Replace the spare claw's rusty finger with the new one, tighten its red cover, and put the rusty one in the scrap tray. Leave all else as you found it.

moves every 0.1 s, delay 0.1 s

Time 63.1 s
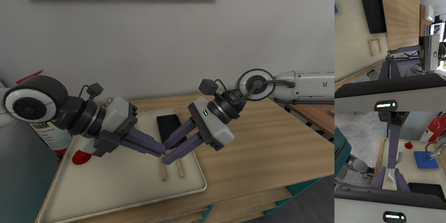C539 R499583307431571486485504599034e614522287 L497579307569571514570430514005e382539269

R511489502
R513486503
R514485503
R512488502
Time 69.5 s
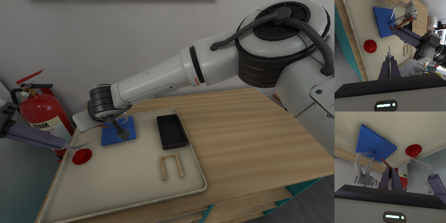C539 R433592345449571548430498428010e536513301 L423585317569571514569430516005e365543233

R537502494 L511500525480479500500
R551504496 L513501532473470501500e510494536
R557504499 L511501527470466501500e510491531
R556504502 L507500519470463501500e508491522
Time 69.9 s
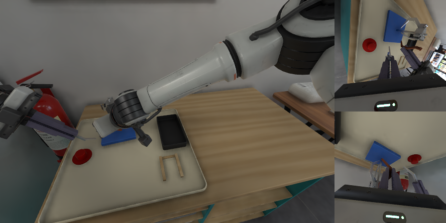C539 R451592343448570549430498428010e548509303 L428586328564576512556444561005e368542244

R548503512 L503501511470461501500e507491513
R540503523 L501501506471461501500
R527503524 L500501505472460501500
R515502520 L500501505472460502500
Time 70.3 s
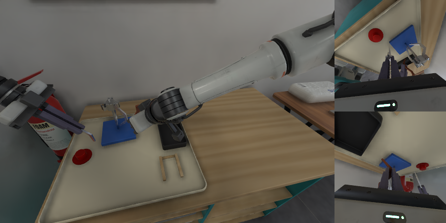C539 R471594350448571548431498428010e569508303 L429586333554583512499487599005e372537253

R506501512 L500501504473459502500
L501501504475458502500e506487509
L501501504476457502500
L500500505477457502500
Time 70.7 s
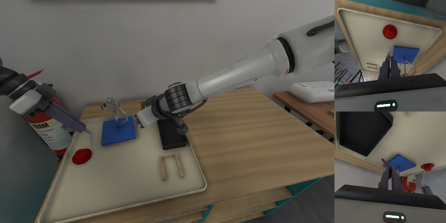C539 R473594353448571548430498428010e570507303 L429586335546588509447519582005e374534257

R500499500 L500501504478456503500
L501500504480456503500e508487510
L501501504481456503500e508487509
L500500505482455503500e509489510
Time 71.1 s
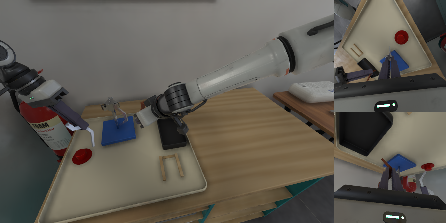C539 R473594353448571548430498428010e570507303 L429587337535593507407534513005e378528262

L500501505483454504500e509490509
L500501504484453504500e510489510
L500500504486453504500e510488509
L500500505487453504500e511488509
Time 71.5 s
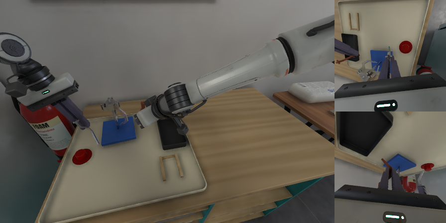C539 R473594353448571548430498428010e570507303 L429587339526597505417525449005e381524266

L501500505488453504500e512489510
L501500504489453505500e512490509
L500500504491452506500e513489509
L500499505492452506500e513488507
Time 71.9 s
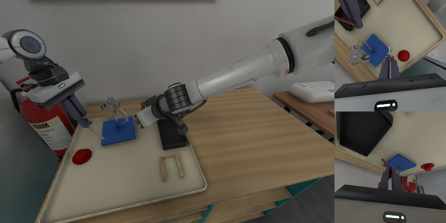C539 R473594353448571548430498428010e570507303 L429588341515599503472507404005e387519270

L500500505494452505500e513489508
L500500505495452506500e514490508
L501500504496455506500e515490508
L502499505497461505500e516491509
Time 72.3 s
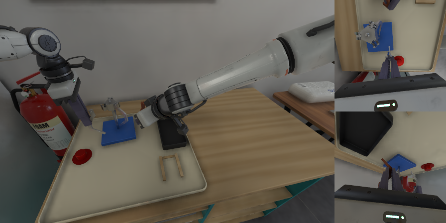C539 R473594353448571548430498428010e570507303 L430588343505600501543499410005e393514274

L505500506499473503500
L506500507500485502500
L506500507500494501500
L506500507
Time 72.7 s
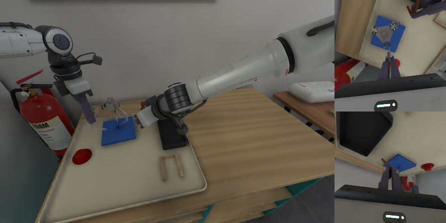C539 R473594353448571548430498428010e570507303 L432587346500600500572500431005e399512278

L505500504
L502499502
hold
L500500500
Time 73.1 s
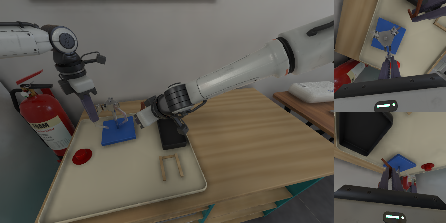C539 R473594353448571548430498428010e570507303 L433587347500600500572500431005e402512280

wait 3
L501500501
L502499502500499500500
L502499502
L502500502
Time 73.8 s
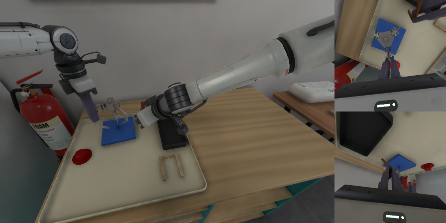C539 R473594353448571548430498428010e570507303 L433587348500600500572500431005e402512280

L502500501
L502500501
L502499502
L502499502
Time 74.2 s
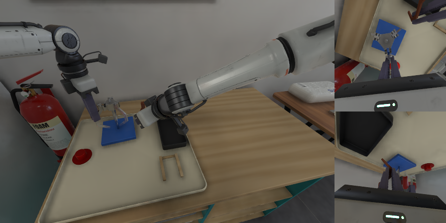C539 R473594353448571548430498428010e570507303 L434587348500600500573500431005e403513281

L503500503
L503500504
L504500504
L504500503
